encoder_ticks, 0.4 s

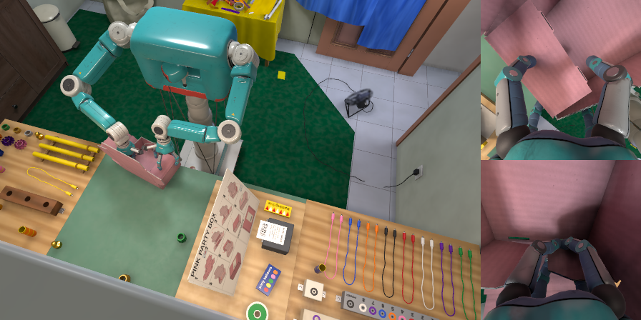R joints 53 44 -69 101 -121 81 -61, 439 -197 25, 10 -2 -99, 61 -79 8, 4, tips 0 -7 124, 6 0 121, 0 10 122, -7 0 122. L joints 64 16 -73 95 -132 89 -9, 419 -4 72, 28 -2 -96, -11 -99 -1, 91, tips 0 55 123, 55 0 125, 0 -49 123, -56 0 123. Torso joints 470. Base. Camera 933 481 1253, -45 -11 -88, -25 97 1
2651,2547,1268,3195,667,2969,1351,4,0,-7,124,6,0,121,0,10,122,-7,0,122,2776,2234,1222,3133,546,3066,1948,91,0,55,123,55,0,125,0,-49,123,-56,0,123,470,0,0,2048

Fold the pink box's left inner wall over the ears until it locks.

2647,2543,1266,3186,676,2960,1338,0,0,18,105,-25,-1,94,0,-21,98,25,-1,93,2721,2309,1256,3206,527,2958,1932,86,0,55,123,53,0,124,0,-45,124,-55,0,123,470,0,0,2048
